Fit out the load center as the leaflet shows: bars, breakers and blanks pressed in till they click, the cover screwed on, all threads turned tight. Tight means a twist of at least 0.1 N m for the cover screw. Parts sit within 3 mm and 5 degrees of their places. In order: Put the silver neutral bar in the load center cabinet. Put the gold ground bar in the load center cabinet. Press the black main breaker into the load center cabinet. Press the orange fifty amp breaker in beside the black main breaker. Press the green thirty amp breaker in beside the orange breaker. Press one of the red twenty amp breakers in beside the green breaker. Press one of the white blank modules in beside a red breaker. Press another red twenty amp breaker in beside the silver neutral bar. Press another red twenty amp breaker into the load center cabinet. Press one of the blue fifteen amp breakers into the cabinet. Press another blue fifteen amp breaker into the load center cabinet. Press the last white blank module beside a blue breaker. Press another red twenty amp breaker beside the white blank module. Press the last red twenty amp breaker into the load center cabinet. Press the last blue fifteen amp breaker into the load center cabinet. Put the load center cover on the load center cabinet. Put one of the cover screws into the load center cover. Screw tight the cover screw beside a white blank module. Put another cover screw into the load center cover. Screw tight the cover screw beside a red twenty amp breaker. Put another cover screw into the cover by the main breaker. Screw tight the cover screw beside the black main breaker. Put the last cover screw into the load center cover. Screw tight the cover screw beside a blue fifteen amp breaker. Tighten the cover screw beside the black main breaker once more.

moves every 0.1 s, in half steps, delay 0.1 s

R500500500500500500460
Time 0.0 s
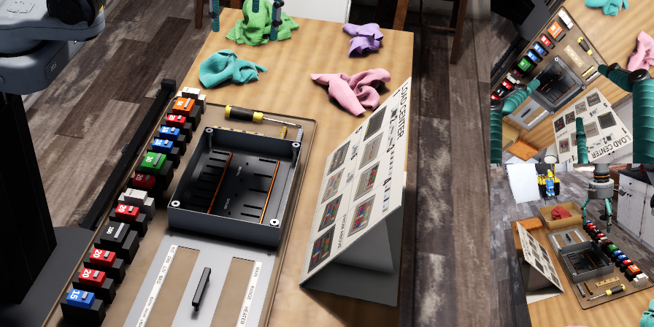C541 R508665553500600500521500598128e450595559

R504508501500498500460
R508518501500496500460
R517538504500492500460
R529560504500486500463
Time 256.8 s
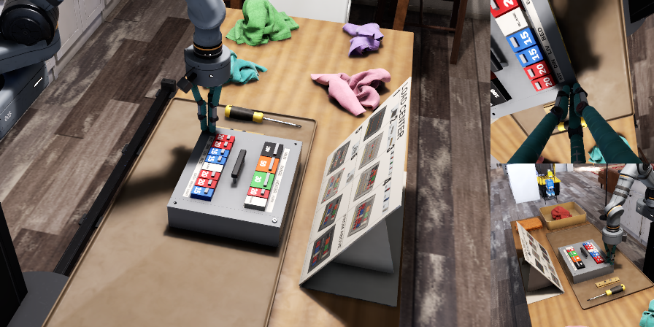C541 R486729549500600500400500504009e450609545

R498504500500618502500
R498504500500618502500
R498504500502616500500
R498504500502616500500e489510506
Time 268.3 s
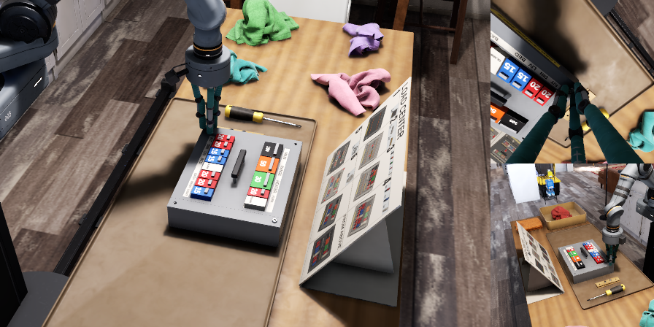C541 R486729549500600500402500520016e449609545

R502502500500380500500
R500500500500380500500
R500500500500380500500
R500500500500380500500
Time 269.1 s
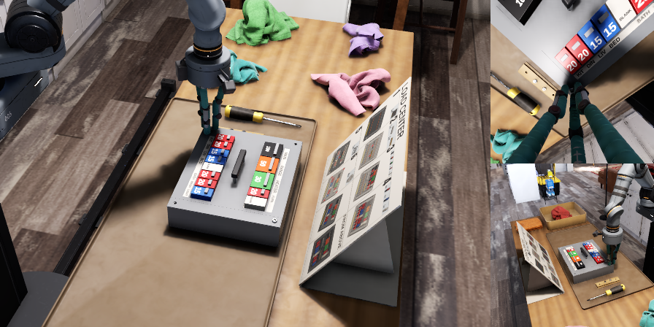C541 R486729549500600500478500402016e452607542

hold
R500500500500502500492
hold
hold
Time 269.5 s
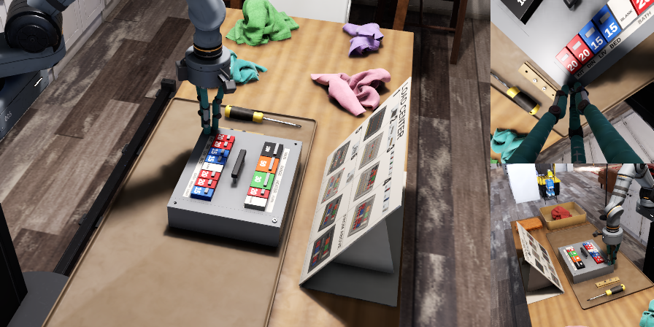C541 R486729549500600500478500403012e452607542

hold
hold
R498500502500500500497
R498500502500508500497
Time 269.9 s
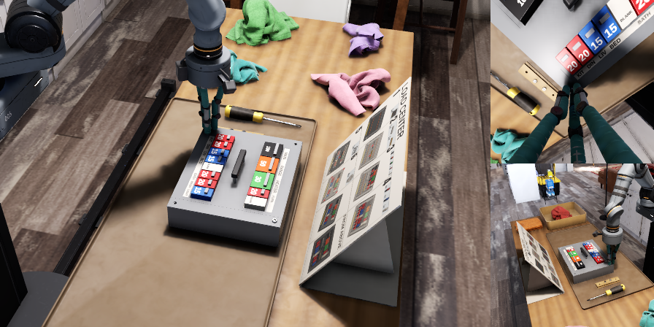C541 R486729549500600500477500403010e452607542

R498500502500548500497
R498500502500594500497e494506511
R498500500500616500500
R498500500500622500500
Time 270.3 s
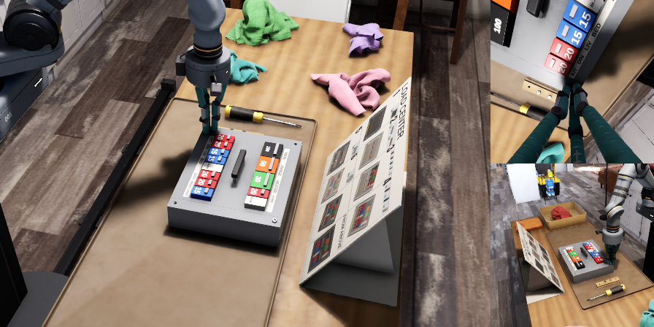C541 R486729549500600499437500423009e452608543

R498500500502622500500
R498500500502620500500
R498500500502620500500
R498500500500620500500
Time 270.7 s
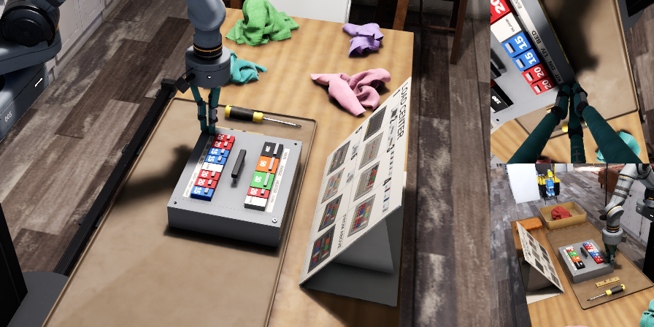C541 R486729549500600500401500513009e450609545

R498500500500620500500e490510512
R498500500502620500500
R498500500502620500500
R498500500500620500500
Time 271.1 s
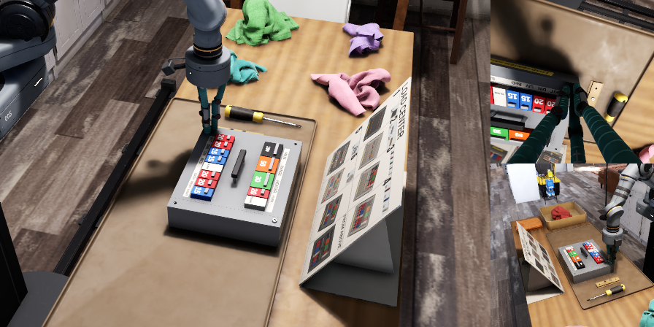C541 R486729549500600500439500580009e448610546

R498500500500618500500
R498500500500620500500
R498500500502620500500
R498500500502620500500
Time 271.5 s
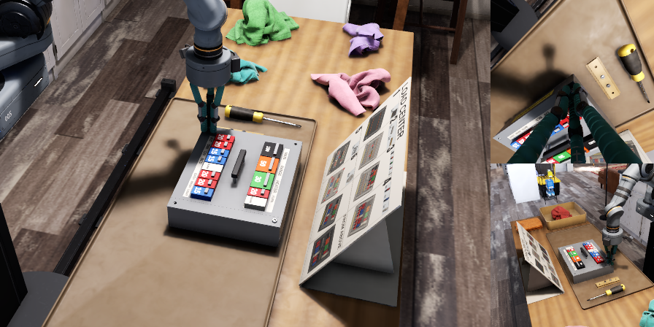C541 R486729549500600500535500594009e447612547

R498500500500620500500
R498500500500620500500e487512508
R498498500500620500500
R498498500500620500500
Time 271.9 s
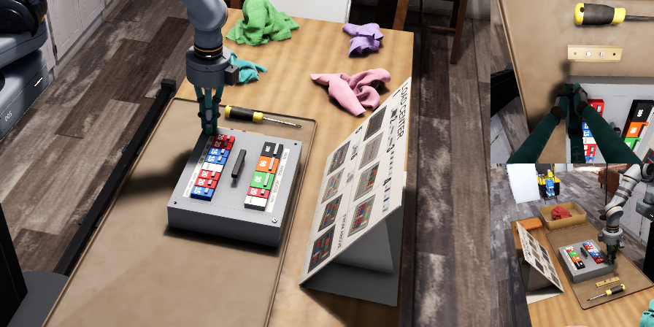C541 R486729549500600500595500532009e445614548

R498498500500620500500
R498498500500620500500
R498498500500618500500
R498498500500618500500
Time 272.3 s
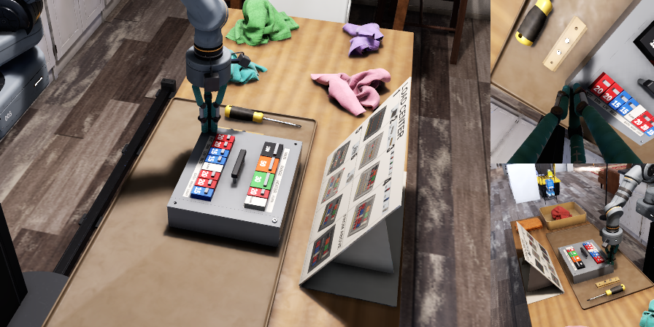C541 R486729549500600500589500455009e444615549

R498498500500618500500
R498498500500610500500
R498498500500572500500
hold
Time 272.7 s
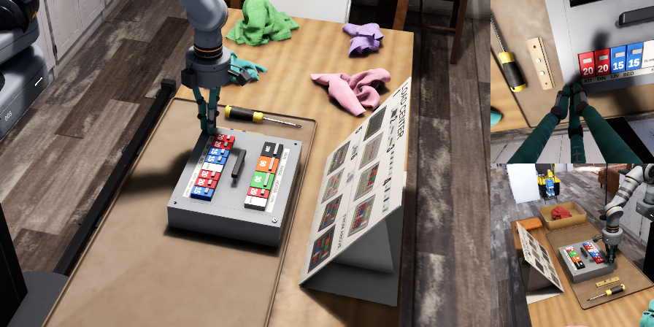C541 R486729549500600500524500403009e442617549

R498498500500504500500
hold
hold
R498498500500450500506e498502500
R498498500500400500500
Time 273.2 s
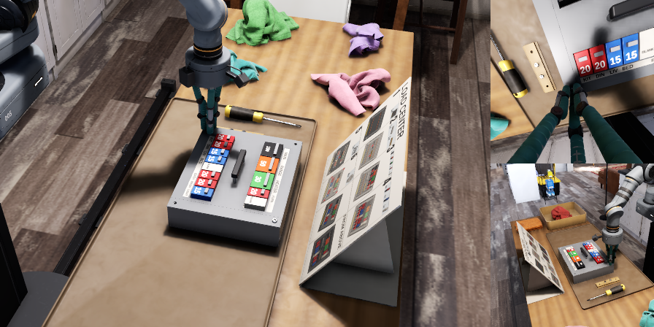C541 R486729549500600500526500404010e442617549

R498498500500380500500
R502500500500380500500
R502500500500378500500
R500500500498380500500
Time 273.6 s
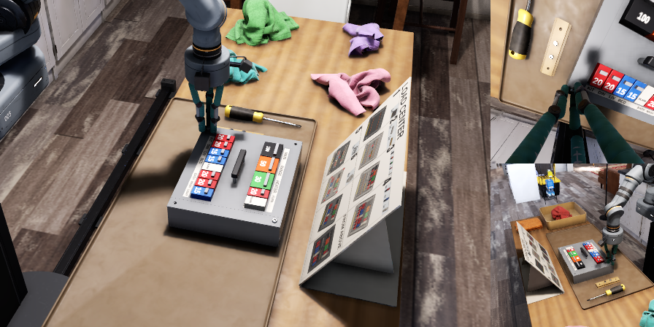C541 R486729549500600500591500459016e443615549

R500500500498380500500
R502500500500380500500
R500500500500382502500
R500500500500382502500
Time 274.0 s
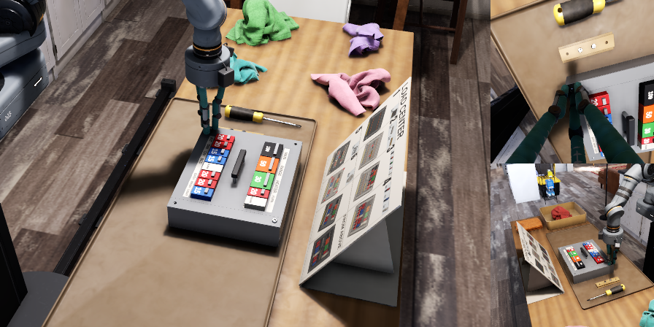C541 R486729549500600499589500546016e445613548

R500500500500382500500e502496498
R500500500500382500500
R500498500500380500500
R502500498500380502500
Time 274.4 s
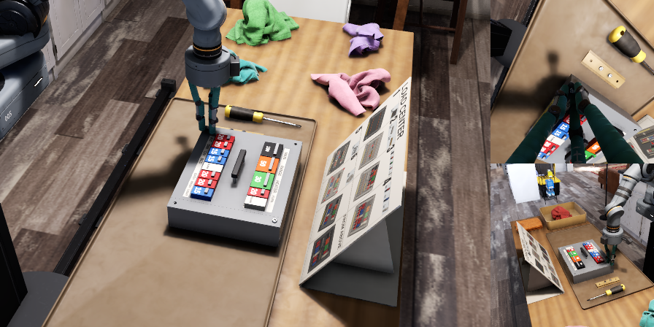C541 R486729549500600499519501598016e446611547

R500500500500382502500
R500500500500382502500
R498500500500380500500
R500500500500382500500
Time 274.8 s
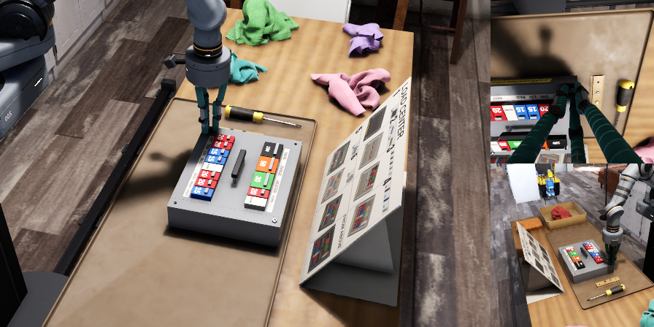C541 R486729549500600500436500576016e449610546

R502500500500380500500
R500502500500380502500
R500502500500380502500
R500500500500382500500e504500497
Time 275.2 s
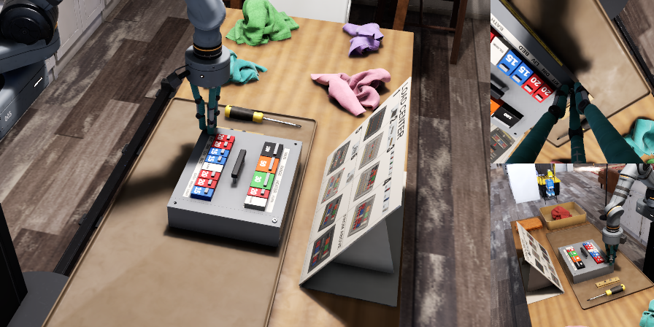C541 R486729549500600500400500497016e451609544

R500500502500380500500
R499500504500380500500
R500500500500382500500
R502500498500388500500
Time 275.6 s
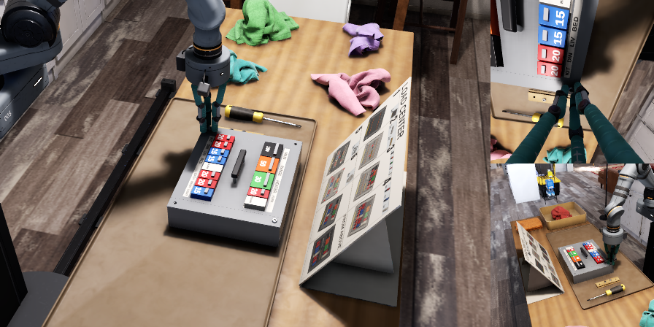C541 R486729550500600500440500420016e451608543

R500500498500430500500
R498500500500476500500
R500500502
hold
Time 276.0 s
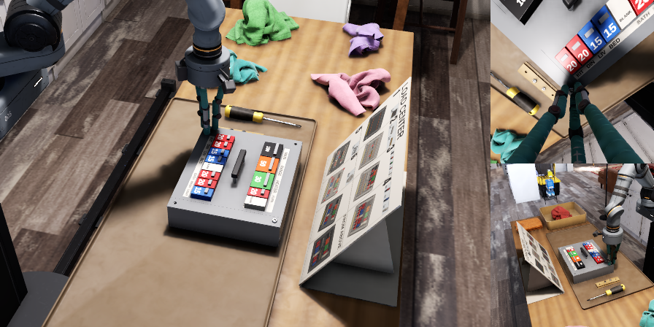C541 R486729549500600500478500402016e452607542

R500502500500500502492
hold
hold
hold
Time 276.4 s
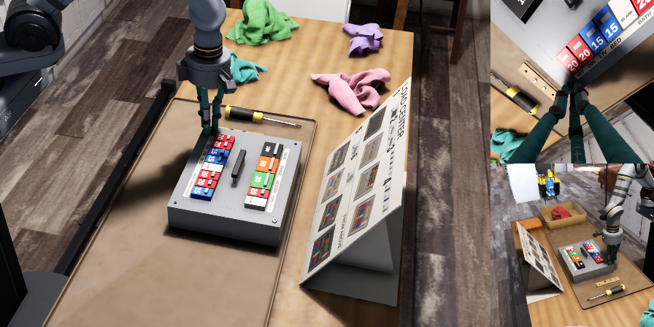C541 R486729549500600500478500402011e452608542

hold
R498500502500502500496
R498500502500510500504
R498500502500550500500
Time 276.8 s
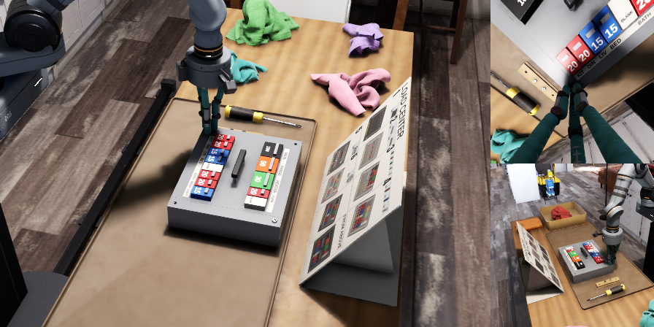C541 R486729549500600500477500403010e452608542

R498500502500594500500
R498500502500616500500
R498500502500620500500
R498500502502622500500e489506510
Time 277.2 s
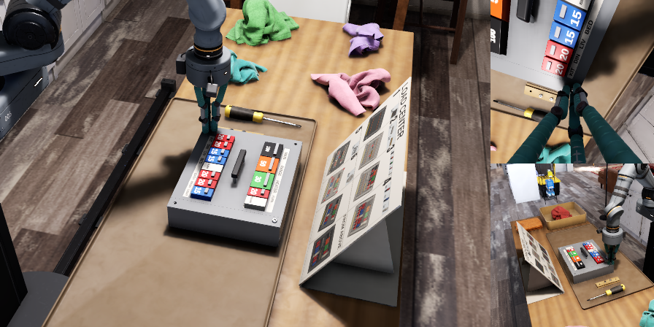C541 R486729549500600499421499439010e451608544

R498500502502622500500
R498500502500622500500
R498500502500620500500
R498500502500622500500
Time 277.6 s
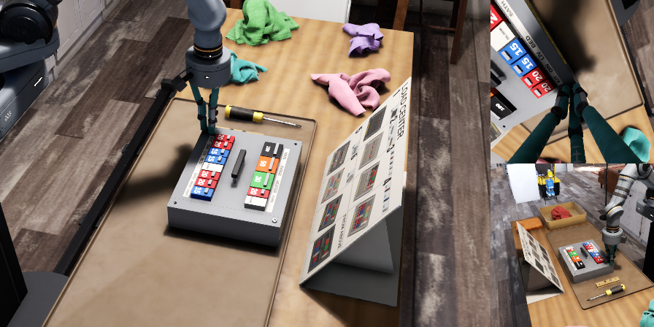C541 R486729549500600500403500524010e449610546

R498500502500620500500
R498500500502620500500
R498500500502620498500
R498500500500620500500
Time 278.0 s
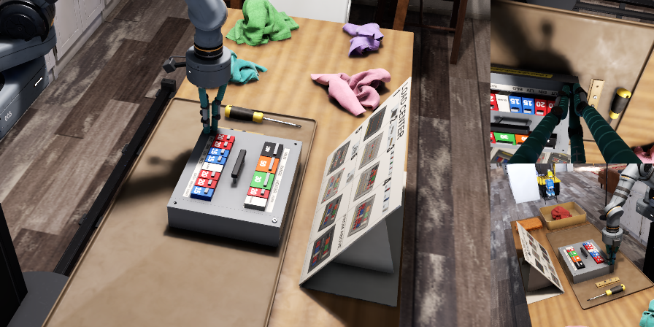C541 R486729549500600500458500591010e448611546

R498500500500620500500e487510508
R498500500500620500500
R498500500500620500500
R498500500500622500500
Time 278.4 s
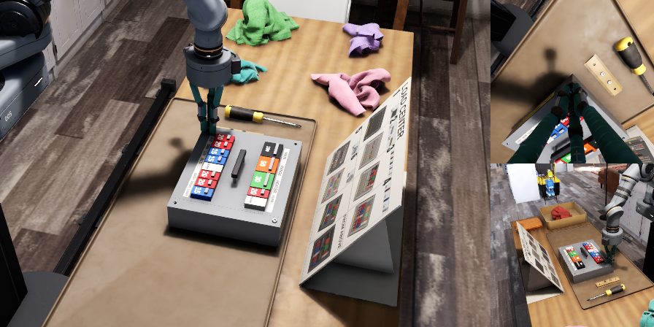C541 R486729549500600500545501589010e446613548

R498500500500620498500
R498500500500620498500
R498500500500620500500
R498500500500620500500
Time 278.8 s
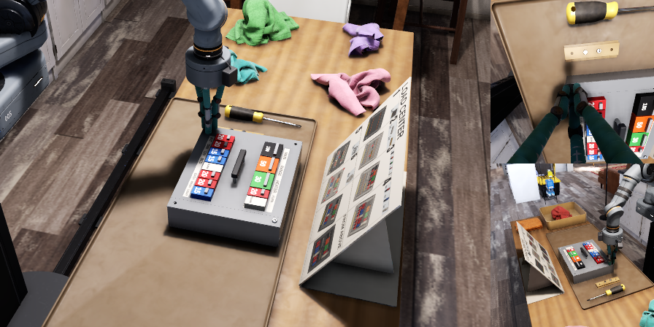C541 R486729549500600500595500532010e445614548

R498500500500620500500
R498500500500620500500e487514506
R498500500500620500500
R498500500500620500500
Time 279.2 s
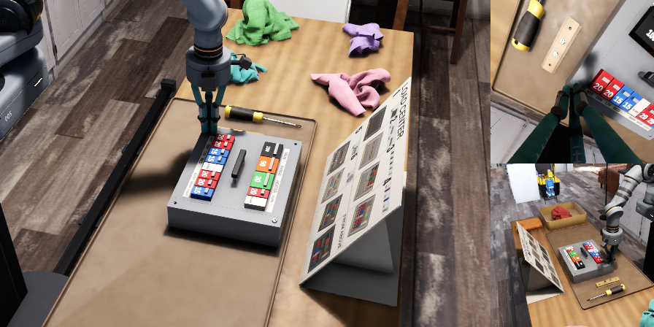C541 R486729549500600500577500436010e442616549

R498500500500612500500
R498500500500570500500
R498500500500526500500
hold
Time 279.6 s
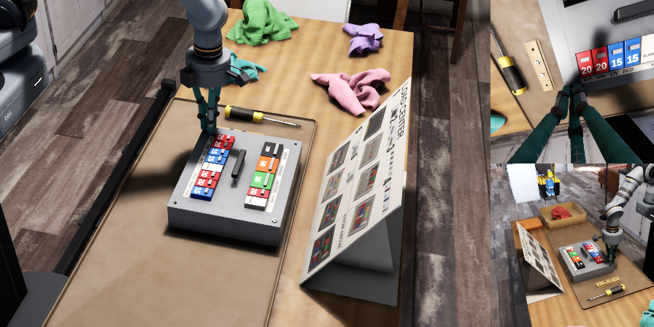C541 R486729549500600500523500403010e441617550

hold
R498500500500450500510
R498500500500400500506
R498500500500378500500
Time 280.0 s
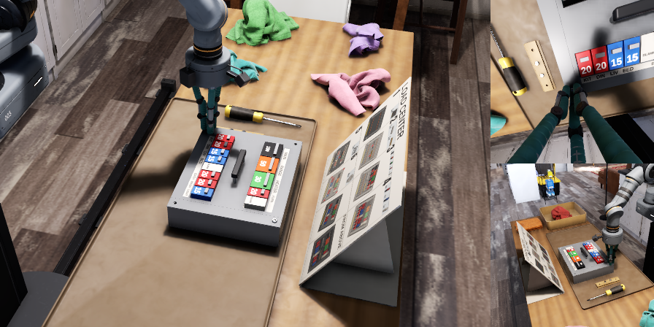C541 R486729549500600500535500406010e442617550

R502500500500378500500
R504500499498378500500
R502500500498380500500
R500500500500380500500
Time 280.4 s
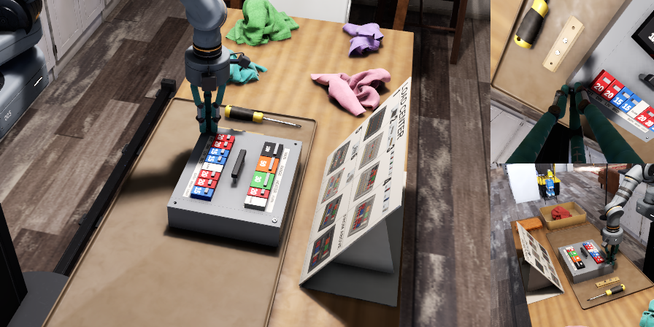C541 R486729549500600500595500470016e443615549

R500500500500382502500e504498497
R502500500500382502500
R500500500500380500500
R500500500500380500500
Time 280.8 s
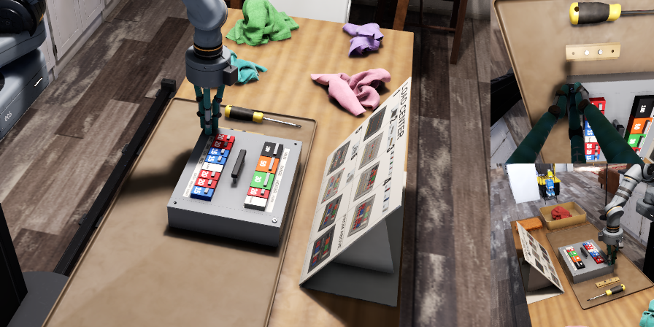C541 R486729549500600499576501565016e445613548

R500500500500382500500
R500500500500380502500
R500500500500380502500
R500500500500380500500
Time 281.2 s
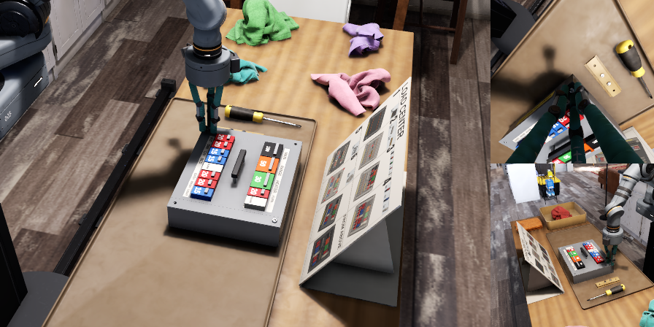C541 R486729549500600499508501600016e447612547

R500500500500380500500
R500500500500380502500
R500500500500382502500
R500500500500382500500e504498497
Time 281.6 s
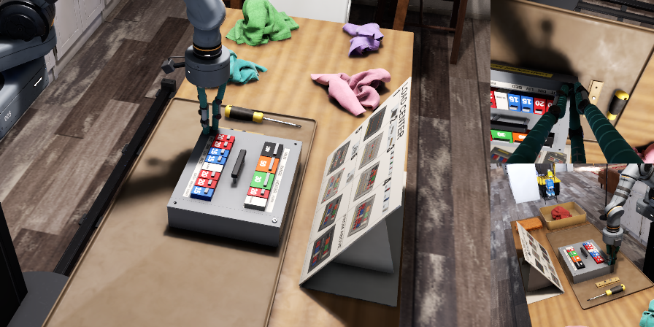C541 R486729549500600500427500568016e449610546

R500500500500380500500
R500500502500380500500
R500502500500380500500
R500502498500382502500
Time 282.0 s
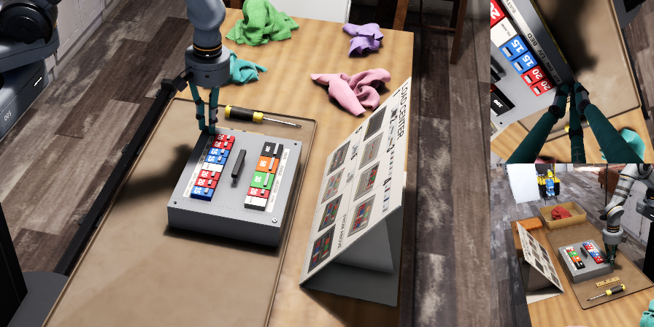C541 R486729550500600500403500475016e450608544

R502502498500380500500
R500502500500382500500
R501502504500390500500
R502502500500430500500
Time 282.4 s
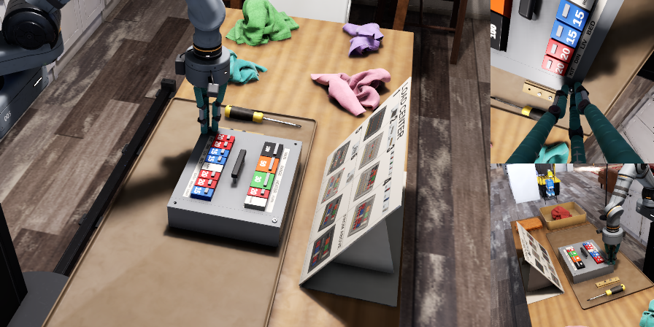C541 R486729549500600500449500414016e452608543

hold
hold
hold
R498502500500500500492
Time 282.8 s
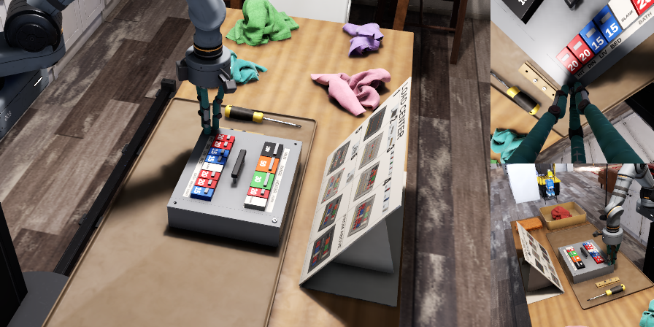C541 R486729549500600500478500402016e452608542

hold
hold
hold
hold
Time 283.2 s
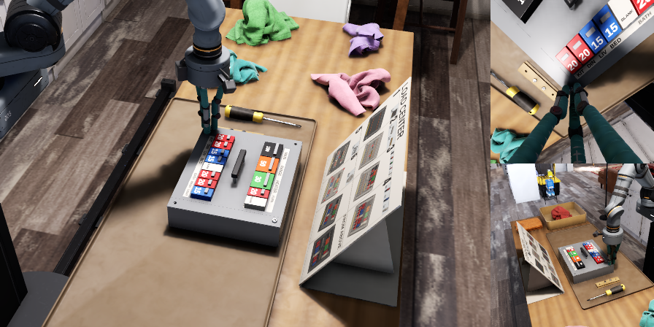C541 R486729549500600500479500402011e452607542

R500500500500502500496
hold
R498500502500500500497
R498500502500526500497
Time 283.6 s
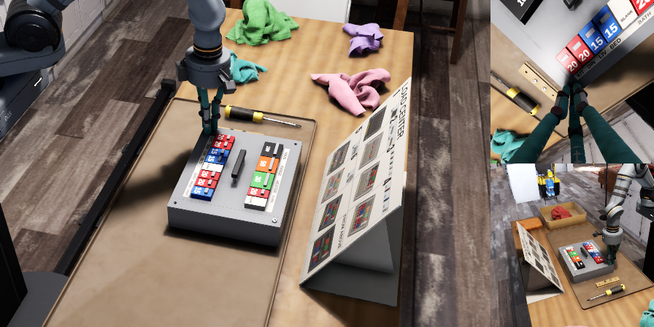C541 R486729549500600500478500403010e452608542

R498500502500574500500
R498500502500608500500e492506511
R498500502500620500500
R498500502500622500500
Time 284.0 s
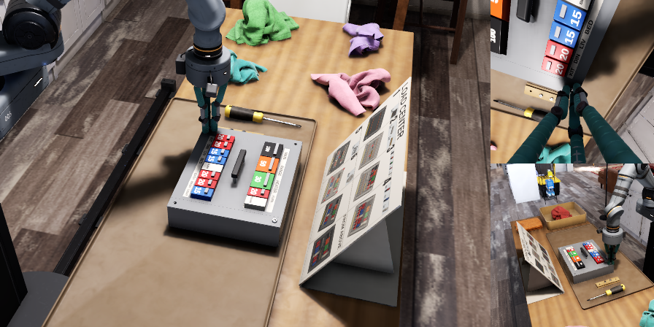C541 R486729549500600500421500439010e451608544

R498500500500620500500
R498500500502620500500
R498500500502622500500
R498500500500622500500
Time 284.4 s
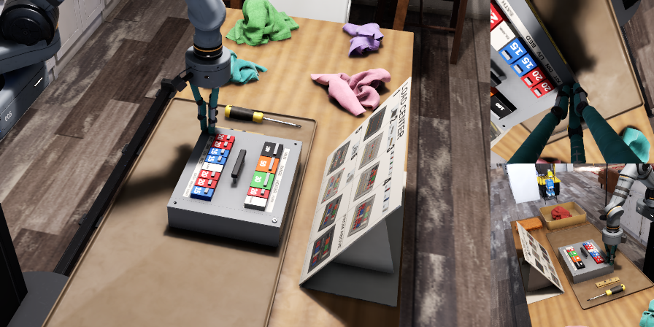C541 R486729549500600500401500513010e450609545

R498500502500620500500e490510512
R498500502500620500500
R498500500502620500500
R498500500502622500500
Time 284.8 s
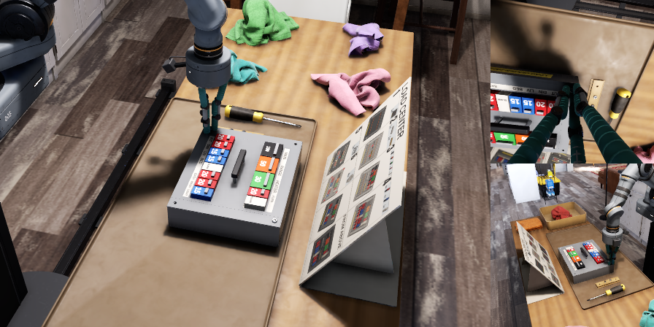C541 R486729549500600499448500586010e448611546

R498500500500620500500
R498500500500618500500
R498500500500620500500
R498500500500620500500e485512508
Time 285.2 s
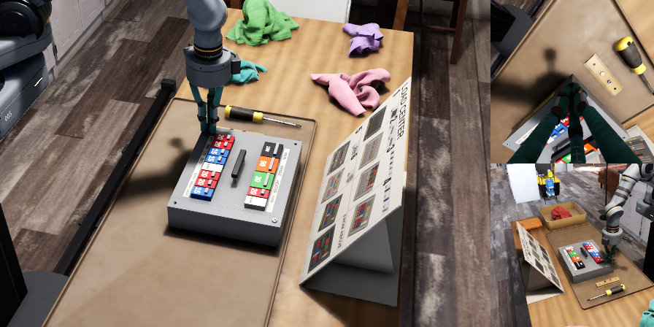C541 R486729549500600500535500594010e447612547

R498500500500618500500
R498500500500620500500
R498500500500622500500
R498500500500618500500
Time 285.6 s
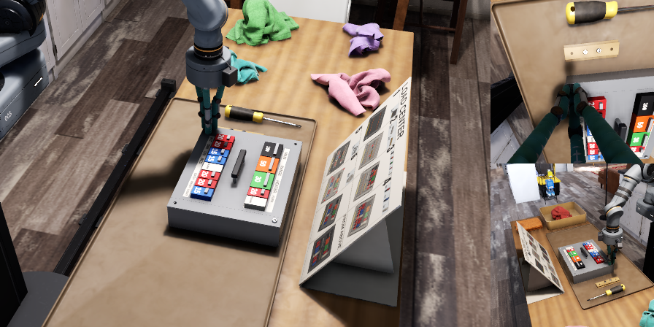C541 R486729549500600500598500520010e444614549

R498500500500618500500
R498500500500620500500
R498500500500622500500
R498500500500620500500
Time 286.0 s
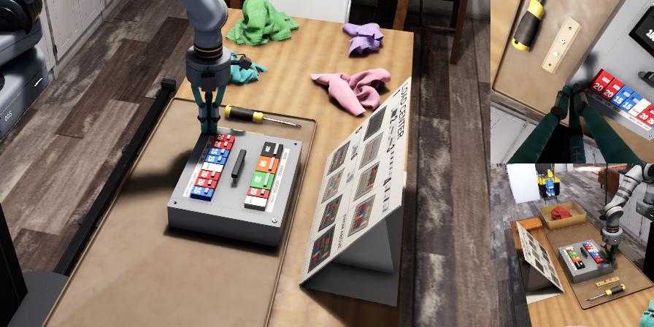C541 R486729549500600500584500445010e443615549

R498500500500618500500
R498500500500592500500
R498500500500546500500
hold
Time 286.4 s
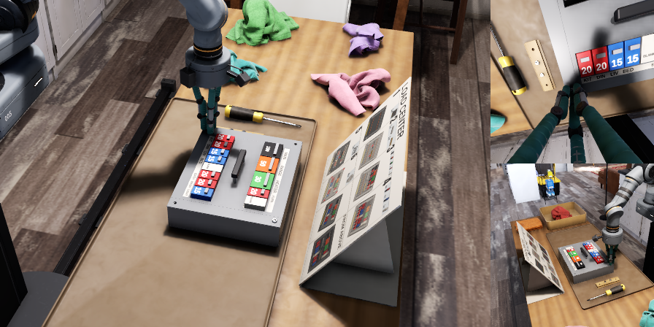C541 R486729549500600500524500403010e442617549

hold
R498500500500452500506
R498500500500404500500e500500500
R498500500500384502500
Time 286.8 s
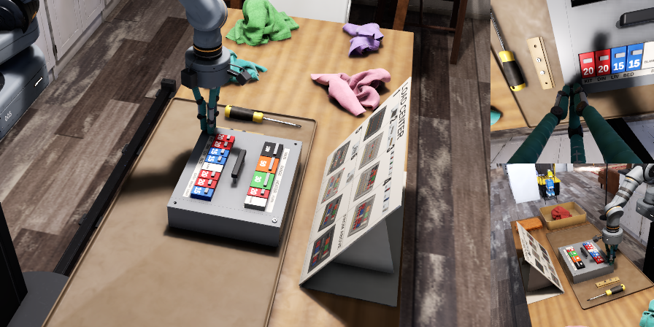C541 R486729549500600500545500410011e442616549

R502500502500384500500
R504500499500386500500
R502500500500384500500
R500500500500384500500
